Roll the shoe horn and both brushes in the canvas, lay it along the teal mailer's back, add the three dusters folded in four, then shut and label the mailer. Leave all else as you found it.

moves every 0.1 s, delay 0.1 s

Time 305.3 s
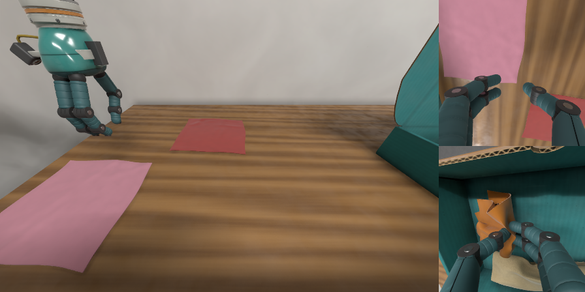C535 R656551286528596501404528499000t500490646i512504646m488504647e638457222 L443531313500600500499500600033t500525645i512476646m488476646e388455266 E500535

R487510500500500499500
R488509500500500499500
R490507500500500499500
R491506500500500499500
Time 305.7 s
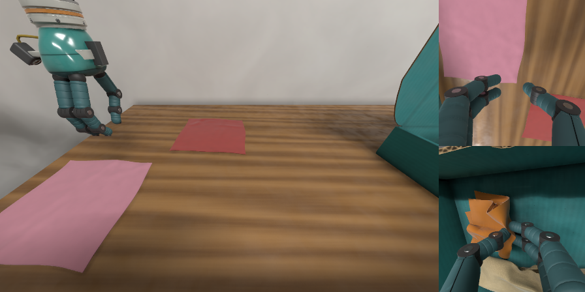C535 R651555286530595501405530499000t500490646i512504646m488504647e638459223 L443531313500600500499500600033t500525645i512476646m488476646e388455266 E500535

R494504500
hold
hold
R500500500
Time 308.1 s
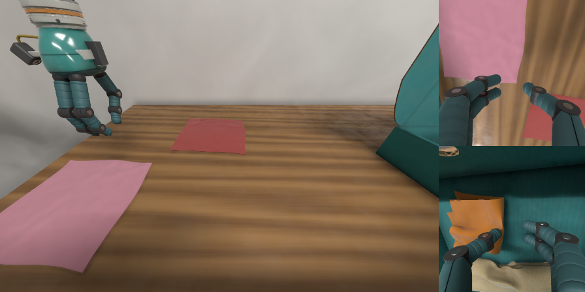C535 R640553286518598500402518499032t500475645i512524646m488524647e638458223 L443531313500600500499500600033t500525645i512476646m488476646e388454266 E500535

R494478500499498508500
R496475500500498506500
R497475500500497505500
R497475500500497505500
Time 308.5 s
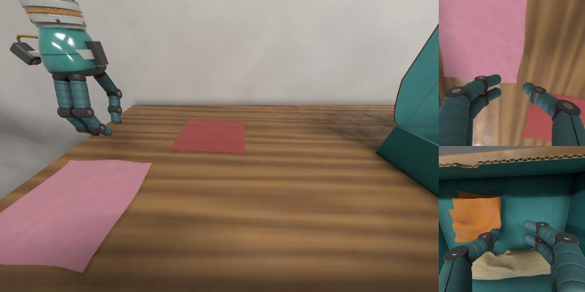C535 R638543286508600500400508496032t500475645i512524646m488524647e638452219 L443531313500600500499500600033t500525645i512476646m488476646e388454266 E500535

R498475500499497505500
R498476501499497504500
R499479501500498503500
R500484500500498503500
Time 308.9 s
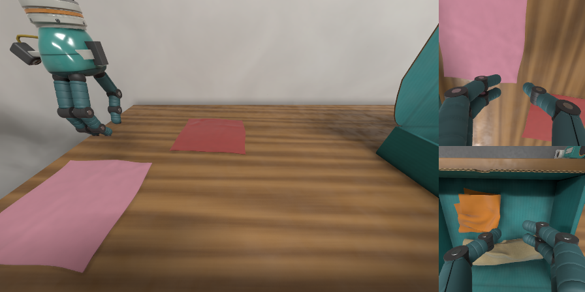C535 R637534286502600500400502492032t500475645i512524646m488524647e637449218 L443531313500600500499500600033t500525645i512476646m488476646e388455266 E500535

R500489500
R500495500
hold
R500500500
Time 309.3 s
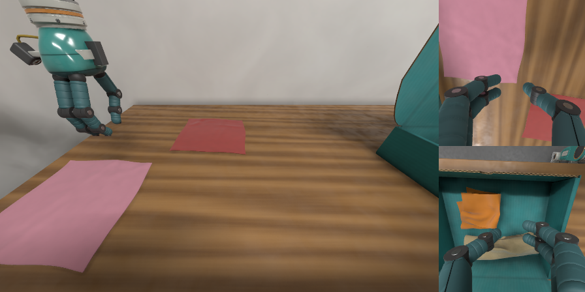C535 R637530286500600500400500491032t500475645i512524646m488524647e637447216 L443531313500600500499500600033t500525645i512476646m488476646e388455266 E500535

hold
R499500500t500496500i500503500m500503500 Lt500503500i500497500m500497500
R494498500500498500500 L501499500
R488496501500496500500t500497500 L501498501
R481494501500494500500 L502497502
R473492501500493500500 L503496502
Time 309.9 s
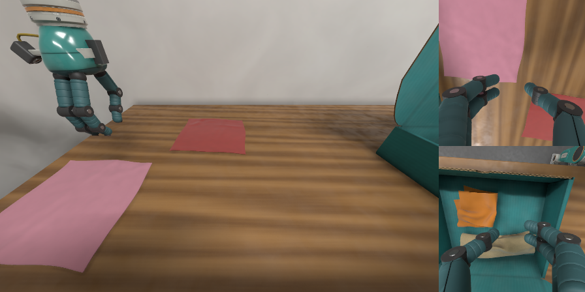C535 R632528287500600500401500485038t500472645i512527646m488527647e637447216 L443530314500600500499500600038t500528645i512473646m488473647e389454266 E500535

R466490503500491500500 L505495503
R463489503500490500500 L505495503
R461490504500489501500 L506495504
R462491505500489501500 L506495504
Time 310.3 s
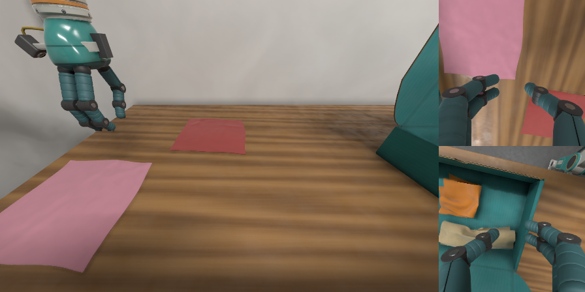C535 R616523288500600500404500470038t500472645i512527646m488527647e637448219 L445528315500600500499500600038t500528645i512473646m488473647e390454267 E500535

R461492505500489500500 L507495504
R461493506500488500500e498508519 L507494504e503499501
R460493507500487500500 L508494505499501500500e508496504
R460493508500488500500 L509494505
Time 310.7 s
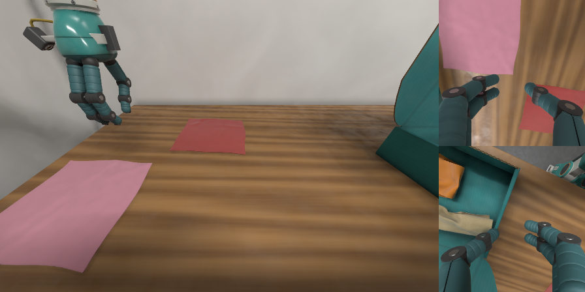C535 R598520291500600500412500453038t500472645i512527646m488527647e636452227 L448525317500600500500500600038t500528645i512473646m488473647e393453269 E500535

R461496509500488500500 L510495505500501500500
R461495510500488501500 L509494506501502500500
R460494510500488500500 L510494506
R461495511500487500500 L510494506500501500500
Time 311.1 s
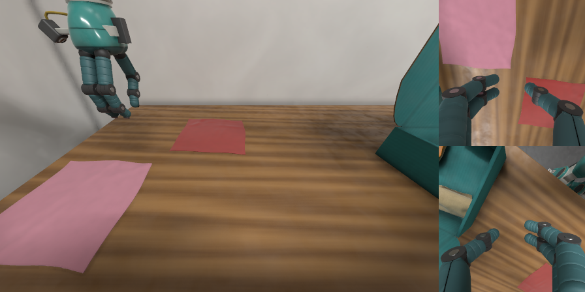C535 R583519294500600500420500440038t500472645i512527646m488527647e633457237 L452524319500600500502500600038t500528645i512473646m488473647e396452271 E500535

R461496512500487500500 L510494507
R462496513500488500500 L511494507500501499500
R463497514500488500500 L511495507500502499500
R463498514500488500500 L511495507
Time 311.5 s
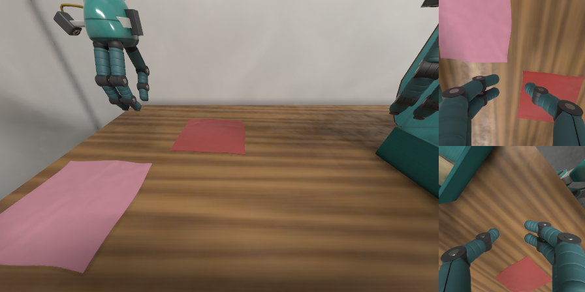C535 R566517299500600500433500425038t500472645i512527646m488527647e625463252 L457521322500600500503500600038t500528645i512473646m488473647e400452274 E500535

R464498514500488500500e474504529 L510495507
R464498516500488500500e473502528 L510495507500501501500
R464498517500488501500 L510494508
R466500518500488500500 L510496509
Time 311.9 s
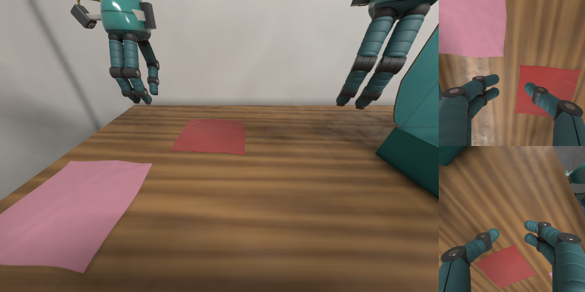C535 R551518309500600500448500415038t500472645i512527646m488527647e614467268 L463521329500600500506500600038t500528645i512473646m488473647e407453280 E500535

R466498520500488500500 L511494509
R465499521500488500500 L511495509500501500500
R466499522501488500500 L511496509
R467499523501488500500 L511496510
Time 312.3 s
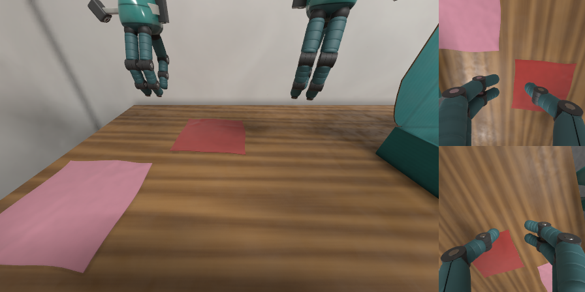C535 R532515317500600499468500405038t500472645i512527646m488527647e594467278 L467516330500600499506501600038t500528645i512473646m488473647e413451280 E500535

R468499524500488500500 L511495510500501500500
R468499525500488501500 L511495510
R471500524501490501500 L510496509501501500500
R475500521501491500500 L509497508
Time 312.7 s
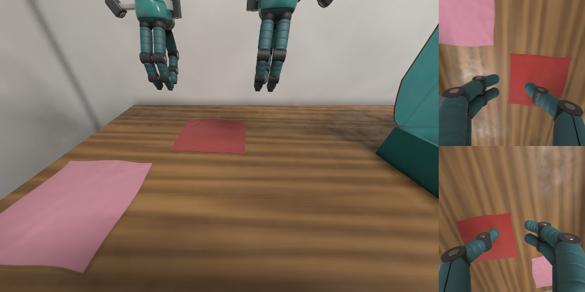C535 R520515326500600499483499401038t500472645i512527646m488527647e582466283 L471514334500600499507501600038t500528645i512473646m488473647e418451281 E500535

R482499515501493500500 L506498506
R488500511501495500500 L504498505
R494500506
hold
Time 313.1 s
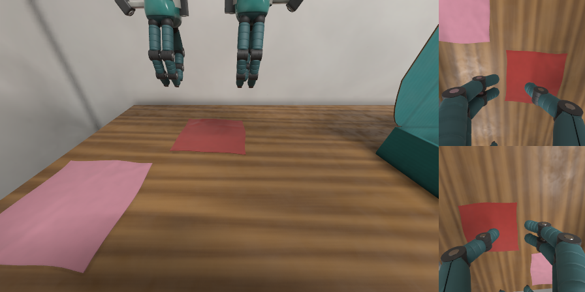C535 R513515333500600500492500400038t500472645i512527646m488527647e569465286 L474513336500600500507500600038t500528645i512473646m488473647e422451282 E500535

R500500500500500500500 L500500500
hold
hold
R500502500 L500502500
R500510500499500500500e502513504 L500510500498500500500e498509505
